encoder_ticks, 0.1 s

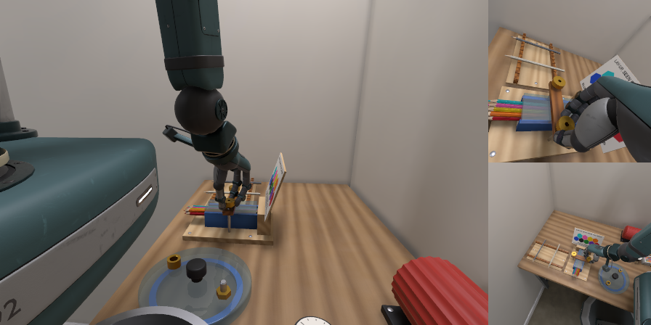R joints -67 31 141 -31 17, 200 393 969, -15 11 -98, 60 80 0, 20, tips 14 28 125, 21 63 125, 4 63 125. Torso joints 761. Base. Camera 256 -100 1184, -4 97 -25, 100 5 0
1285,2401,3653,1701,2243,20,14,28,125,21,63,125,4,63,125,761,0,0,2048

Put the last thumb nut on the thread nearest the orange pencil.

1285,2402,3653,1701,2244,5,16,33,124,21,60,124,4,61,124,761,0,0,2048
